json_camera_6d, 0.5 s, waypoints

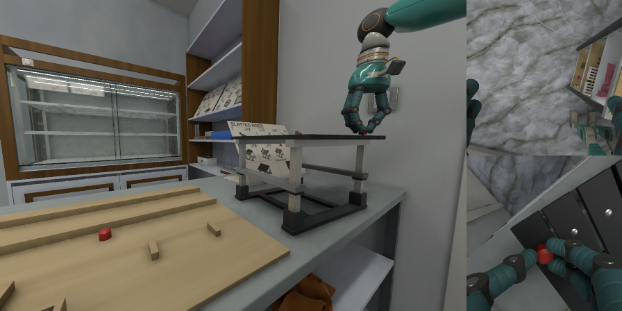R 333 -73 418, -4 99 11, -100 -4 1, 9, tips 0 -15 145, 12 10 147, -12 11 147. L -614 -155 -159, -19 94 28, 70 -7 71, 126, tips 0 75 145, 12 -74 147, -12 -74 147. Base. Head -46 6. Camera 185, 0 -100 -10
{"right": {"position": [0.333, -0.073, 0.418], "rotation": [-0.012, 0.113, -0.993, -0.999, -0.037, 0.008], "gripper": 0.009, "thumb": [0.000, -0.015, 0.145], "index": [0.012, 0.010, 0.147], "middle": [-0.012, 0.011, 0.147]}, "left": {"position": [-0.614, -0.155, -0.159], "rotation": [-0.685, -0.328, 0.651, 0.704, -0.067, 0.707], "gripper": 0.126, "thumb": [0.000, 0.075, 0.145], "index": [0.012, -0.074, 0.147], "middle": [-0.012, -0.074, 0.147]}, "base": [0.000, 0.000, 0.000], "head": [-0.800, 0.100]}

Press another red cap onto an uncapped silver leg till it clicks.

{"right": {"position": [0.333, -0.070, 0.419], "rotation": [-0.012, 0.115, -0.993, -0.999, -0.037, 0.008], "gripper": 0.000, "thumb": [0.000, -0.010, 0.143], "index": [0.012, 0.007, 0.145], "middle": [-0.012, 0.003, 0.143]}, "left": {"position": [-0.614, -0.155, -0.159], "rotation": [-0.685, -0.328, 0.650, 0.704, -0.067, 0.707], "gripper": 0.126, "thumb": [0.000, 0.075, 0.145], "index": [0.012, -0.074, 0.147], "middle": [-0.012, -0.074, 0.147]}, "base": [0.000, 0.000, 0.000], "head": [-0.800, 0.102]}
